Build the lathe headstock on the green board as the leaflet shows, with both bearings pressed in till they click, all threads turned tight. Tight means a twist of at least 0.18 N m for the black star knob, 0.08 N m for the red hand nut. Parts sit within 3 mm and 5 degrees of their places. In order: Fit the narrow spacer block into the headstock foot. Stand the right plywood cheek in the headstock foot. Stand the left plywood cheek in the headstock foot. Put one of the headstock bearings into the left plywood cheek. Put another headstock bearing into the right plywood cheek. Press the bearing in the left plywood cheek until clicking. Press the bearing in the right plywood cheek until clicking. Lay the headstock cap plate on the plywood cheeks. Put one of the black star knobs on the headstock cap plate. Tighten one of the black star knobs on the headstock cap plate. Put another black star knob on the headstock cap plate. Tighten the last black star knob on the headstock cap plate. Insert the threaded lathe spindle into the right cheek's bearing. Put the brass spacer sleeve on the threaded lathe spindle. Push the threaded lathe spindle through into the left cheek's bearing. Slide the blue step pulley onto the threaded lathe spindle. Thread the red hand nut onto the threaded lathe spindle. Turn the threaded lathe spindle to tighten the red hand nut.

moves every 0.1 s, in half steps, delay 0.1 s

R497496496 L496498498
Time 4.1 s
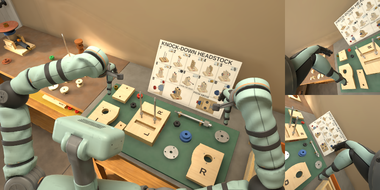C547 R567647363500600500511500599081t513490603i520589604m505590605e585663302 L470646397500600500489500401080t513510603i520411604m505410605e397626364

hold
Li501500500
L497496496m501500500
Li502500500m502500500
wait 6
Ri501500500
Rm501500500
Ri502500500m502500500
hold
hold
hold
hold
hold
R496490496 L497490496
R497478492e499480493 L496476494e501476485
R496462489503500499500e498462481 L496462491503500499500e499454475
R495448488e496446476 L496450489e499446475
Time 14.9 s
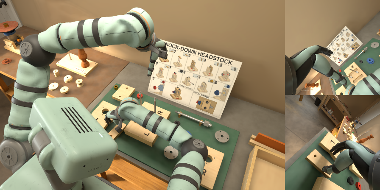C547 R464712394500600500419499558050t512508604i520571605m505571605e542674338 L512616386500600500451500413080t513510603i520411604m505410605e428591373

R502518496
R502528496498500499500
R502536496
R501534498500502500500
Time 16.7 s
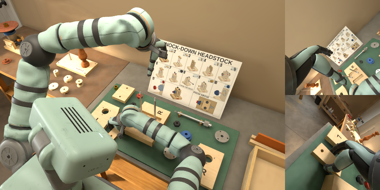C547 R465723394500600500419500559040t513513604i520566605m505566606e542681336 L512616386500600500451500413080t513510603i520411604m505410605e428591373

Ri499490498
Rt501520495i499488498m500489497
hold
hold
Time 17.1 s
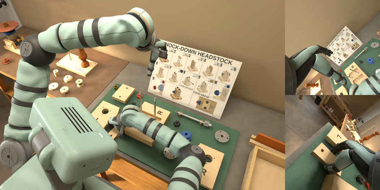C547 R465723394500600500419500559037t512515604i520565605m506565605e542681336 L512616386500600500451500413080t513510603i520411604m505410605e428591373

R499488497 Lt500495501i500508501m500506500
R499476497 Lt500489501i500514501m500511500
R502458496 Lt500488501i500514501m500512500
R508442493e512474504 Lt500487500i500511500m500512500
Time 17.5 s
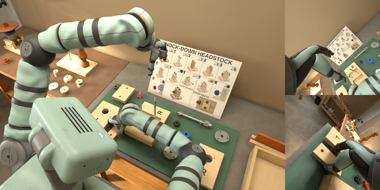C547 R465721394500600500419500559037t512515604i520565605m506565605e542679336 L512616386500600500451500413076t513506604i520419606m505416605e428591373

R529440483500498500500 Lt500490500i500504500m500506500
R551446470500496500500 L497502496t500495500i500504500m500505500
R567448460500496500500 L490522497t500495500
R576450455500496500500 L480548499t501480497i499510499m500510498
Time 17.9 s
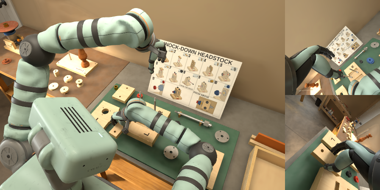C547 R473708390500600500418500558037t512515604i520565605m506565605e549673334 L511617386500600500451500413052t513493605i520429606m505427605e428591373

R576452455498496499500 L468574497t500497500i500501500m500502500
R574452455498496499500 L457596496t500504500i500498500
R574452455498494499500 L457602492m500497501
R576454455498494499500 L462598490
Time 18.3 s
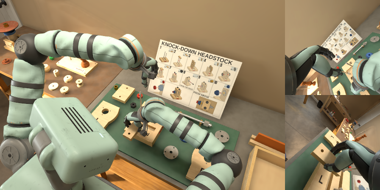C547 R490698380500600501417499556037t512515604i520565605m506565605e564667324 L504636386501600500451501413045t513488604i520431606m505430605e420595380

R578452456 L468594488t500502500
R576452455500496500500 L472592488
R577452454500494500500 L476594490
R576452455e533480434 L478596491
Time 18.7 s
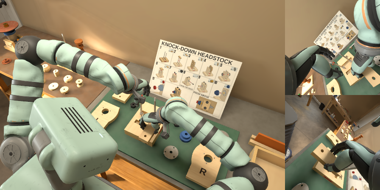C547 R508688371500600501415499553037t512515604i520565605m506565605e575660310 L498658384500600500451500413049t513491604i520430605m505430605e415600386

R576454455498496499500 L480598495
R573454456498496499500 L483602498
R561460463498496499500 L487604504
R545470473 L491606509
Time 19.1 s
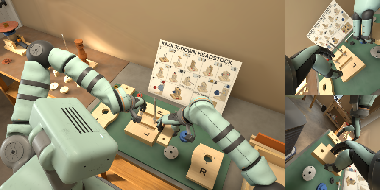C547 R524678362500600501414499550037t512515604i520565605m506565605e582655294 L494681383500600500451500413049t513492604i520430605m505430605e418608392

R524482488497498501500 L495608515500498500500
R506494496t503521496i499490499m499489498 L496606521
L499586520
L501560516
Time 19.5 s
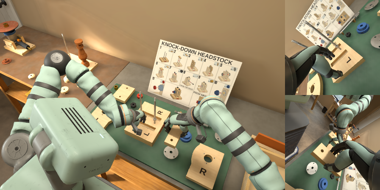C547 R529675359499600500413499549037t512515604i520565605m505565605e584653289 L494705387500600500451500413049t513492604i520430605m505430605e425622398

L500530509
hold
L497496496
hold
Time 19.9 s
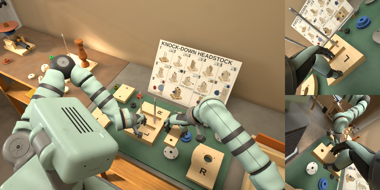C547 R529675359499600500413500549037t513515605i520565606m505565606e584653289 L494711389500600500451500413049t513492604i520430605m505430605e427629400

hold
hold
Rt501521495i499489498
L496494498
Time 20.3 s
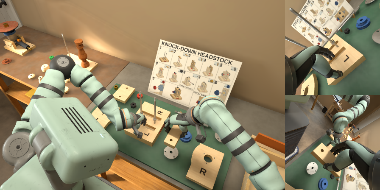C547 R529675359499600500413500549037t513515605i520565606m505565606e584653289 L494711388500600500451500413049t513492604i520430605m505430605e427629400

hold
hold
R497498501
hold
L503498508
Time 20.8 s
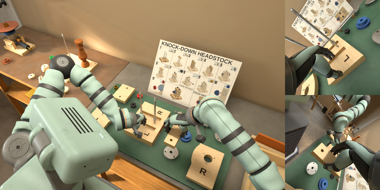C547 R529676359499600500413500549037t513515605i520565605m505565606e584653289 L494710388500600500451500413049t513492604i520430605m505430605e426629400

R496496498 L511498523
L522500540
Rt500521494m500490497 L532500556
L535504560501502498500
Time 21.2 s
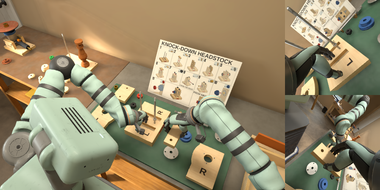C547 R529675359499600500413500549037t513515605i520565605m505565606e584653289 L497711394500600500451500413049t513492604i520430605m505430605e426630401

L528514552
L517520533
L507524513
L501522503
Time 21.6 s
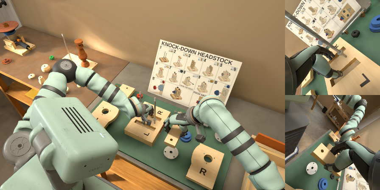C547 R529676360499600500413500549037t512515604i520565605m505565606e584653289 L503714405500600500451500413049t513492604i520430605m505430605e427635402

L498516499
L496508498500500500500
L496502498
hold
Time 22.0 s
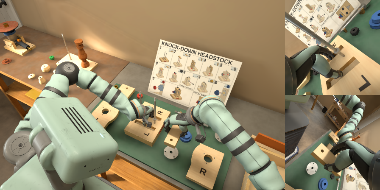C547 R529676359499600500413500549037t512515604i520565605m505565606e584653289 L504718405500600500451500413049t513492604i520430605m505430605e428639403

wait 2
Lt500497500i500502500m500503500
Lt500495500i500505500m500505500
Lt500495500m500505500
Lt500495500i500505500m500505500
Lt500501500i500505500m500501500
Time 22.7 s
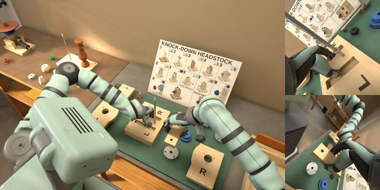C547 R529676359499600500413500549037t512515604i520565605m505565606e584653289 L503718405500600500451500413042t513488604i520433606m505433605e428639403

Rt503520495 Lt500496500i500502500m500502500
Lt501488498i500505499m500506498
Lt501479496i499509498m500509497
Li499510498m500510497
Lt501479495i499511498m500511497
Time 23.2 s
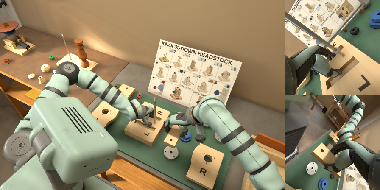C547 R529676359499600500413500549037t513515604i520565605m505565605e584653289 L503718405500600500451500413038t513486604i520435605m505435605e428639403

hold
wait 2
L497496496500508500500
L496496496500518500500
L490496493500532500500
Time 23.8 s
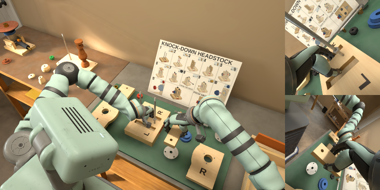C547 R529676360499600500413500549037t513515604i520565605m505565605e584653289 L503718405500600500449500414038t513485604i520435605m506435605e427639403

L488496489500546500500
L487496487501552498500t497481496i500514498
L485494486499554497500t493482496
L483496485498556499500e462494503
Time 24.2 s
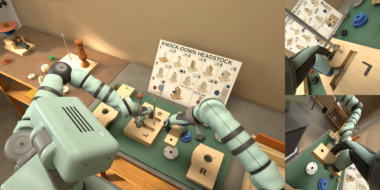C547 R529676360499600500413500549037t513515604i520565605m505565605e584653289 L502718404500600501426500433037t520484604i519432605m505436605e419640405

L484496487500556500500t489481496m500509498
L485496486500554500500t488480495m500508498
L485498486500554500500
Rt501521495i500490498 L487496487500554500500t487480495
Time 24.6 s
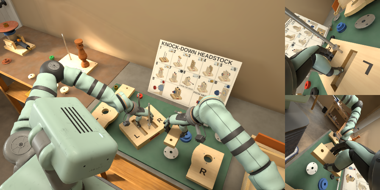C547 R529676359499600500413500549037t513515604i520565605m505565605e584653289 L499718402500600500406500467037t520486604i519433605m505437605e413638405

L488496487500554500500
L492496489500554500500t485479495
L495496488500552500500
L496498485500554500500
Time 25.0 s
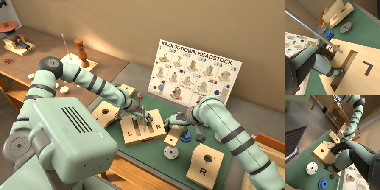C547 R529676359499600500413500549037t512515604i521565605m506565605e584653289 L497718400500600500400500509038t517486605i519434606m505437605e413633404

L495498484501556498500
L495496484501556498500
L494496481500554500500t489478494i502513498m501507498
L496496478500552500500
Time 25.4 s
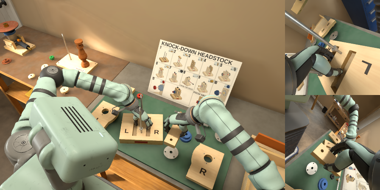C547 R529676360499600500413500549037t512515604i521565605m506565605e584653289 L497718397500600500409500542039t517487605i518433606m505437605e409646406

L497498479500550500500
L499496484500538500500
L499496488501526498500e518508500
L497496492501514498500
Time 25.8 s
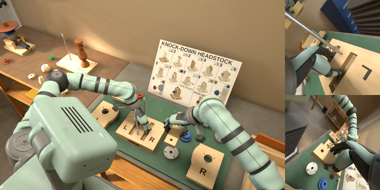C547 R529676360499600500413500549037t512515604i521565605m506565605e584653289 L496718393500600500429500571039t513487605i520433606m506437605e412653406

L496496494500506500500
L497496496
hold
Lt494483497i500510499m500506499
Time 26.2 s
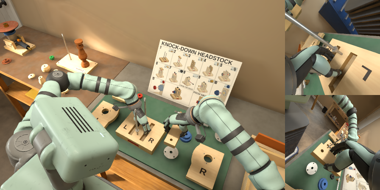C547 R529675360499600500413500549037t512515604i521565605m506565605e584653289 L496718393500600500431500573039t512487605i520433605m505437605e413652407

Lt498494500i500503500m500502500
Lt501501500i500499500m500499500
Lt501501500i500498500
Lt500502500i500498500m500498500
Lt499502500i500498500m500498500
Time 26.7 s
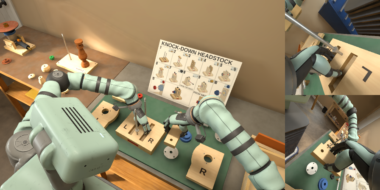C547 R529676359499600500413500549037t512515604i521565605m506565605e584653289 L496718393500600500432500573043t513489605i520432606m505435605e413652407

Lt499504500i500496500m500495500
Lt500503500i500497500m500495500
L498496499t500501500i500499500
L498490499
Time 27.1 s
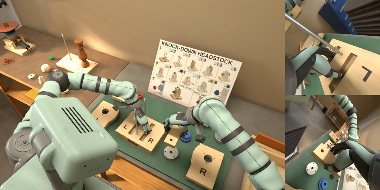C547 R529676359499600500413500549037t512515604i521565605m506565605e584653289 L496718393500600500432500574050t512493605i520429606m505431605e413653406

L498482499500496500500
L497474496500484500500
L494470499500470500500
Rt503521495 L482472509500466500500
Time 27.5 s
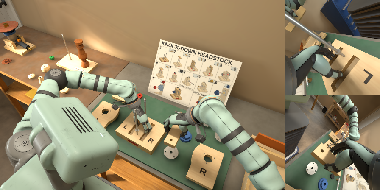C547 R529676360499600500413500549037t512515604i521565605m506565605e584653289 L496714393500600500426500567050t513493605i520429606m505430605e412650406

L466478519500472500500
L449488530500484500500
L438494538e446494495
L443496534
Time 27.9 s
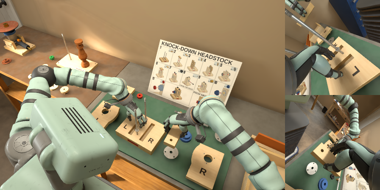C547 R529676359499600500413499549037t513515604i521565605m506565605e584653289 L488711398500600500416500554050t513492605i520429606m505430605e402645406

L458496526
L478498513
hold
hold
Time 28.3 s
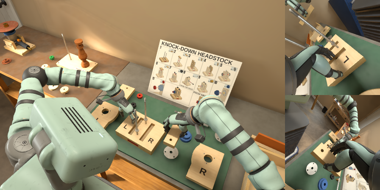C547 R528675360500600500413500549037t513515604i521565605m506565605e584653289 L480711403500600500416501554050t513492605i520429606m505430605e394645405

hold
hold
hold
R484492510 L490474502502490501500t500502500i500498500m500497500
R470486525501502498500 L481448506502478501500
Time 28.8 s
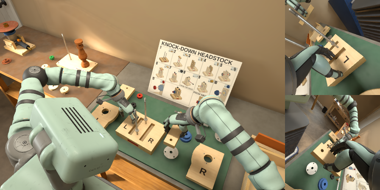C547 R529676360499600500413500549037t513515604i521565605m506565605e584653290 L480711403500600500416500554050t513492605i520429606m505430605e394645405

R453478539 L470426512500466500500m500498500
R443468552500502500500 L460412518498454499500
R437460558 L450416524498442499500
R438456561502502501500 L444426528500434500500e436444454
